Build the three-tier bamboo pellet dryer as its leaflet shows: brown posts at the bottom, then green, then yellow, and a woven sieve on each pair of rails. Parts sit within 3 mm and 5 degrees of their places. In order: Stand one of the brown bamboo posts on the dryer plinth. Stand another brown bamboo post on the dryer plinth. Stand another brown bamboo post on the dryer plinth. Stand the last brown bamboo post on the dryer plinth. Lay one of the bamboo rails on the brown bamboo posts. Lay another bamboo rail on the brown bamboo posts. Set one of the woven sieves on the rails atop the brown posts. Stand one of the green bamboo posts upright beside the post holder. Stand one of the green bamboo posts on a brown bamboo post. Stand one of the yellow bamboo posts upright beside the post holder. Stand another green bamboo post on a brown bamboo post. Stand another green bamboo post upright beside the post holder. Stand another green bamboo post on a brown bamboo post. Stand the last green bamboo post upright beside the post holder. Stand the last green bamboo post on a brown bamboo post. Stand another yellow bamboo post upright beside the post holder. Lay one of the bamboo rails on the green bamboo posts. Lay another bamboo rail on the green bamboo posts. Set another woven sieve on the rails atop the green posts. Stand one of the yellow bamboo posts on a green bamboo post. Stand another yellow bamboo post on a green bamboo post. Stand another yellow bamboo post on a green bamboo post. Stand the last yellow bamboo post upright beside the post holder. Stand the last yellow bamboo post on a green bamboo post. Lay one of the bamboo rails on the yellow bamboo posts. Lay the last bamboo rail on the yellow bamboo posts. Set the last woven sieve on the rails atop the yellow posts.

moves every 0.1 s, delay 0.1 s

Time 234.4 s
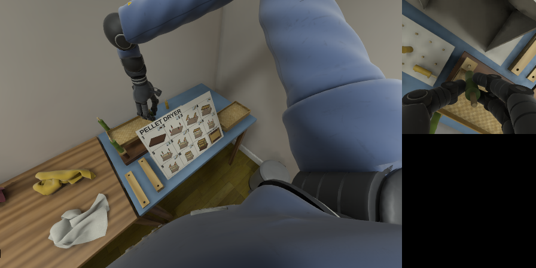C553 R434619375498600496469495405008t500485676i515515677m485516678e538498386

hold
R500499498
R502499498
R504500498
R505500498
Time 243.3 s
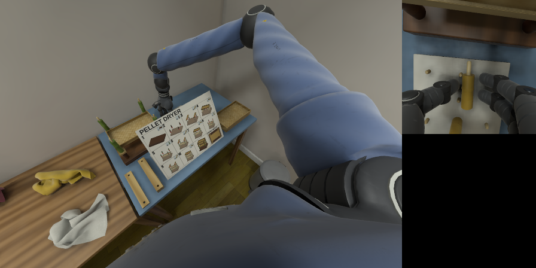C553 R442660408495600494428500570031t500473676i515526678m485526678e545534395

R499501497503499497500
R499500497503499498500
R500500498502500498500
R500500499
R499499499501500499500
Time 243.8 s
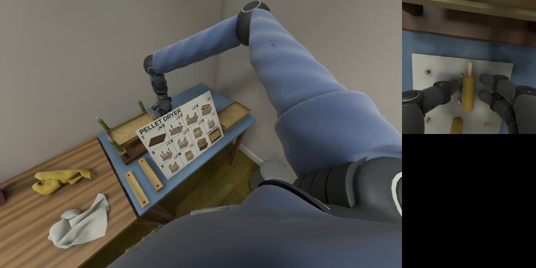C553 R442661408499600499428500569031t500473676i515526678m485526678e541532394

hold
hold
R500500499t500504500i500497500m500496500
R499501500i500496500m500495500
Rt500504500m500495500
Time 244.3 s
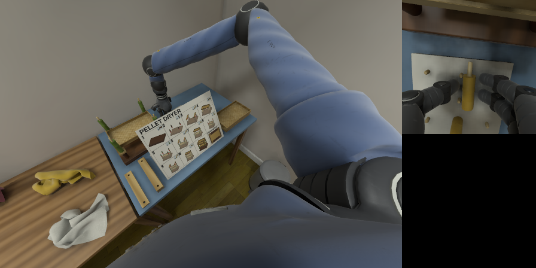C553 R442661408500600500428500569031t500473676i515526678m485526678e540532394

Rt500504500i500496500m500495500
Rt500504500i500496500m500495500
Rt500504500i500496500m500495500
Rt500499500i500496500m500499500
Rt500503499i500499500m500498499
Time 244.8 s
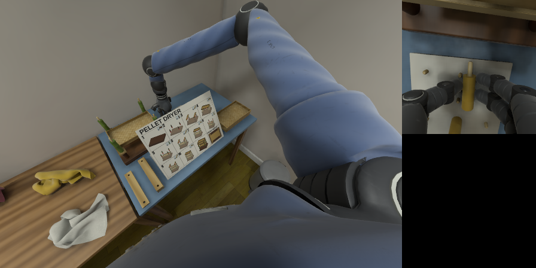C553 R442661408500600500428500569019t500478677i515520678m485520678e540532394

Rt500507497i500497498m500495498
Rt500511496i500495497m500493497
R500499498i500494498
R499493499t500509497m500493498
R498486501
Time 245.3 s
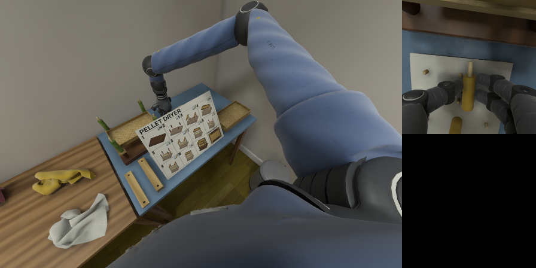C553 R442662408500600500428500569017t500480676i515520677m485519678e540532394

R496480506e497488499
R495477511499501501500i500493498
R499473519497502505500
R507472526496502509500
R517472530494503513500
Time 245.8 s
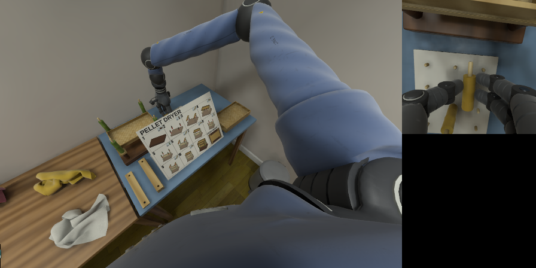C553 R441653413497600498429499570017t500480676i515520678m485519678e543528394

R522477528493504515500e556508500
R523482527492505516500e555513498
R519486524491505516500e552517496
R518492521491504516500
R515493521491504516500
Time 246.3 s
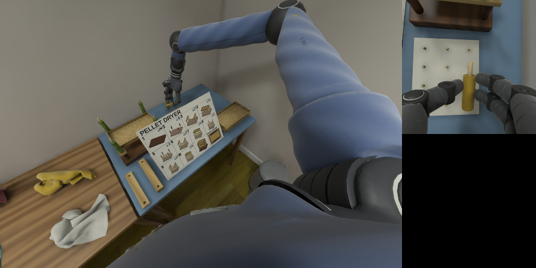C553 R450642428470594486436491576017t500480676i515520678m485519678e570532393

R513497519491504516500
R512501516490504516500
R510504514490504516500
R509506514490504516500
R507508513490504516500e515534494
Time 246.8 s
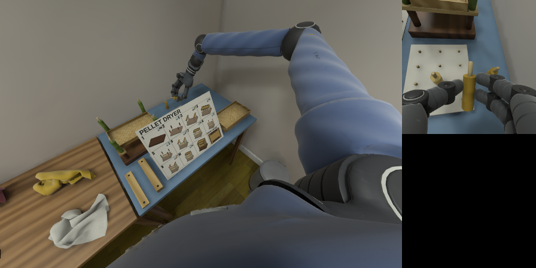C553 R456640438444578473444488582017t500480676i515520678m485519678e588546391

R507509513489503516500
R507508512489503516500
R507509512489503516500
R507509512489503515500
R506509512489503515500
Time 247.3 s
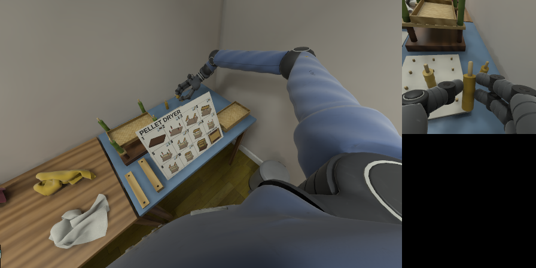C553 R460645446423553463452491587017t500480676i515520678m485519678e593564388

R506509512489502515500
R505509511488502515500
R504509510489502514500
R504509509490501513500
R503512507492501511500
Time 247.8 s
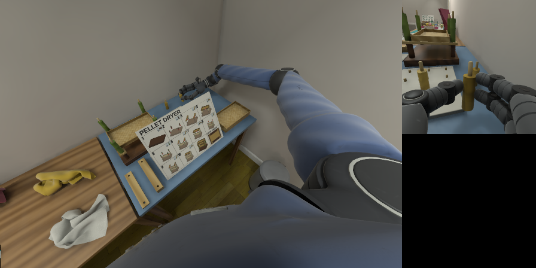C553 R464649453412522458457497590017t500480676i515520678m485519678e588582386

R501517503495501507500
R499518500497501504500
R498515499
R499509498
hold
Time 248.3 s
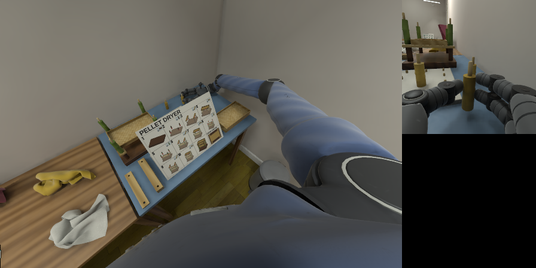C553 R465658456410508458458501591017t500480676i515520678m485519678e579593385

hold
hold
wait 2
R499500498
R499502498501500500500
R499503499502500500500
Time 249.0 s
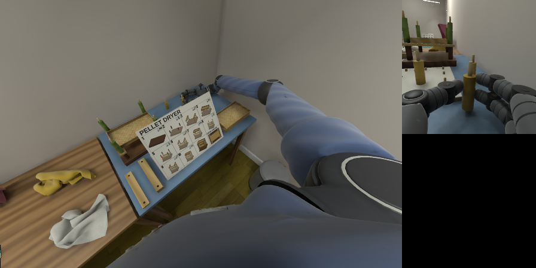C553 R465659456410508458458501591017t500480676i515520678m485519678e579594385

R500503499
R500503498
R500503498
R500498498
hold
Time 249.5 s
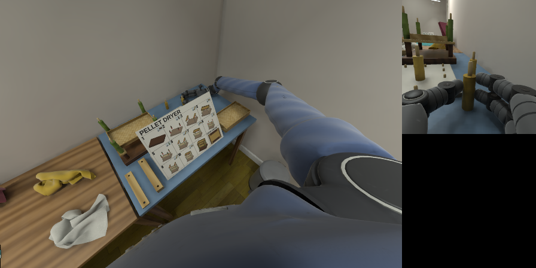C553 R465661456410509458458499591017t500480676i515519678m485519678e578594385

R499498499
R499498499
hold
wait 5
Rt500507498
Rt500503499i500497499m500497499
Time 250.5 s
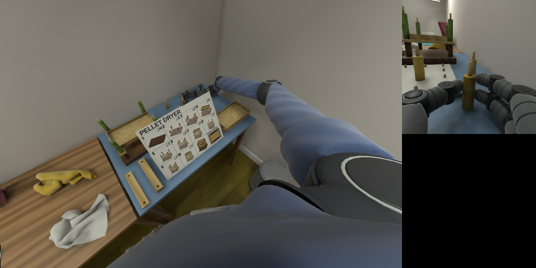C553 R465661456410509458458499591017t500480676i515519678m485519678e578594385

Rt500500499i500501500m500501500
Rt500499500i500502500m500502500
Rt500498500i500503500m500503500
Rt500498500
Rt500498500i500502500m500502500
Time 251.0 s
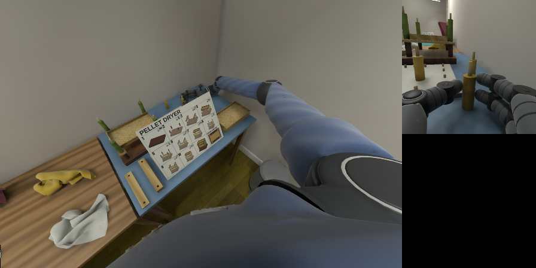C553 R465661456410509458458499591021t500478676i515521678m485521678e578594385

hold
Rt500499500
Rt500491500i500508500m500508500
R499497498i500508500m500508500
hold
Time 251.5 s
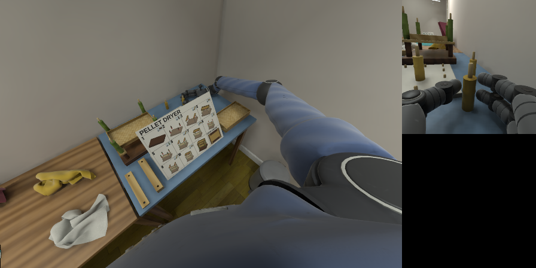C553 R465661456410509458458499591027t500475676i515524678m485524678e578594385

hold
R500498499
Rm500501500
Rt500499500i500501500m500501500
R499491498
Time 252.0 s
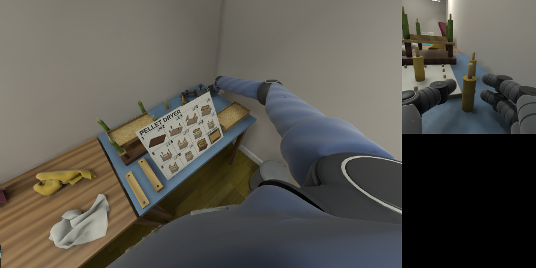C553 R465660456410509458458499591041t500468676i515531678m485531678e578594385

R499480498t500498500i500502500m500501500
R500467498m500502500
R500457498
R499456497503499500500t500499500i500501500
R497464493506499499500t500499500i500501500m500501500
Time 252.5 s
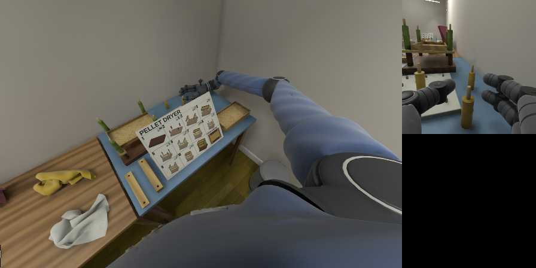C553 R465650456410509458458499591044t500466676i515533678m485533678e585589385

R495472490510499499500t500498500i500502500m500501500
R493478486514498499500m500501500
R492480484517497499500t500498500i500502500m500502500
R492480483518496498500
R492481482518496498500t500498500i500502500m500502500
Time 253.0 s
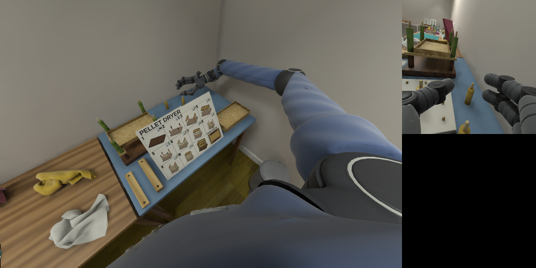C553 R462633451411519459455480587048t500464676i515535678m485534678e595579384

R492480482518495498500e510471501
R492480482519495498500i500502500m500502500e509468503
R491479482519494498500
R491480482518494498500t500498500i500502500m500502500
R491480482517493497500t500499500i500501500
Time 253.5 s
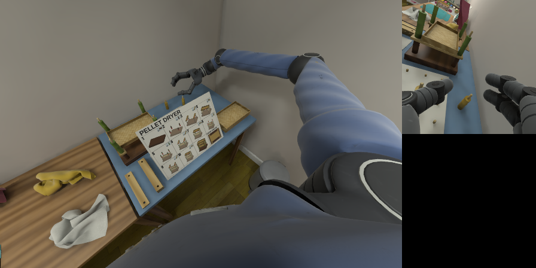C553 R458624442415536461447454571052t500462676i515537678m485537678e603564385

R491480482518492497500t500498500i500502500m500502500
R491481482517492497500i500501500
R491482481517492498500t500498500i500502500m500502500
R490483481517491498500i500501500m500501500
R489485480517490497500i500501500m500501500
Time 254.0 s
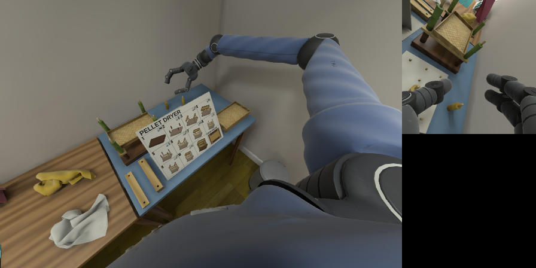C553 R453615432422551464437436545056t500460676i515539678m485539678e604549385

R488486480516490497500i500501500m500501500
R488489479515490497500e491473503
R488490478516489498500t500499500i500501500m500501500
R487491478516488498500
R487494477514488497500
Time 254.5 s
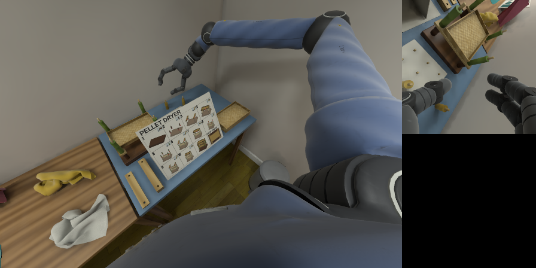C553 R447609422431565468430430511058t500459676i515540678m485540678e600535386

R486494477514488497500
R486495476514488497500
R486496476514487498500e481479502
R485496476514486498500e479478502
R486496476513486497500e479479502
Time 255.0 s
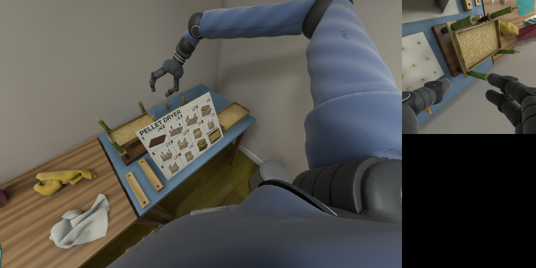C553 R441607410440575472428435476059t500458676i515540678m485540678e592523387

R485496476513486497500e476479502
R486497476512486497500e476478501
R486496476512486497500
R486497475512486496500
R485497476511485496500
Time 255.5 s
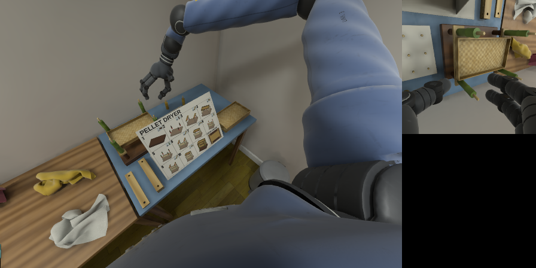C553 R434606397451584477437448443059t500458676i515540678m485540678e580510388

R485497476511485496500
R485496477511485496500
R486497475510484496500e468477496
R486497476509484496500e466477494
R485496476509484495500
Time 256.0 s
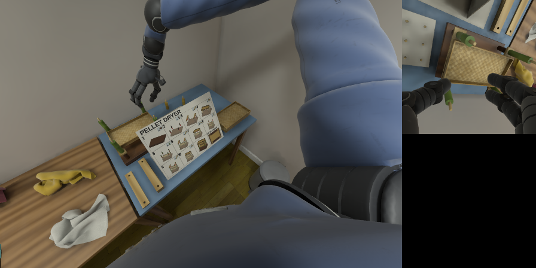C553 R427606385463591483454466418059t500458676i515540678m485540678e564498386

R485496476509484495500
R485497476508484495500
R486498476508484495500
R486497476507483495500
R486496476507483495500
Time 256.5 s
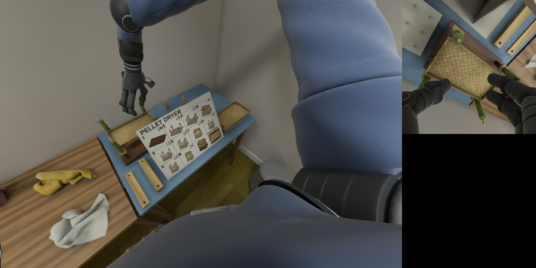C553 R419605373475596489480484403059t500458676i515540678m485540678e544486381

R485497476507483494500e460480485
R485497476506483494500e458480482
R485498475505483494500e460483482
R487498475505483494500
R490499475504482495500
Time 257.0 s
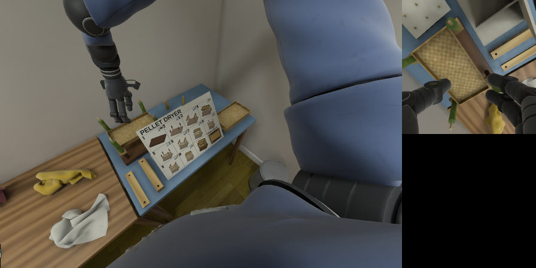C553 R413604362487599494508495400059t500458676i515540678m485540678e523475372

R491500475504482496500
R493502474503482496500
R494502473502482496500
R496503473502481497500e479491486
R499504473501481498500e483492487
